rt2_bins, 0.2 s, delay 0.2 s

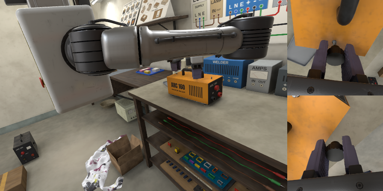R 532 -127 164, 0 0 -100, -70 -71 0, 25. L 598 80 164, 0 0 -100, -100 -7 0, 25. Base. Camera -73 -613 395, 47 80 -37, 82 -55 -16

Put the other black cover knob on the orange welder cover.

0 150 120 132 128 128 204 254 128 128 128 128 128 128 255 128 128 128
